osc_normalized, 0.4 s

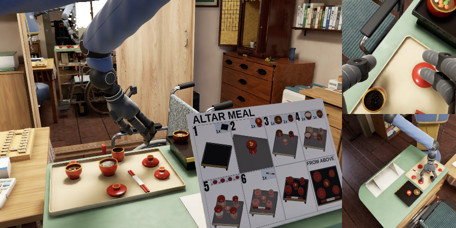R 904 -72 96, 51 -9 -86, -16 -99 1, 69, tips 0 -46 177, 15 45 178, -15 45 178. Base. Camera 117 -639 502, 83 46 -33, 48 -87 0

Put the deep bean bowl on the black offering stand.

[-0.306, 0.254, -0.039, -0.007, 0.002, 0.321, 0.09, 0.000, 0.000, 0.000, 0.000, 0.000, 0.000, 0.000, 0.000, 0.000, 0.000, 0.000, 0.000]
